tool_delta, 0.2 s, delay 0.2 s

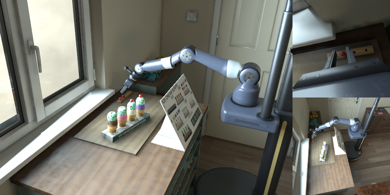R -143 819 1786, -55 82 18, 31 0 95, 32. Base. Camera 900, 1 44 90, 100 -2 0

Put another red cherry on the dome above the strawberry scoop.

R496500505500500500500 B500500500
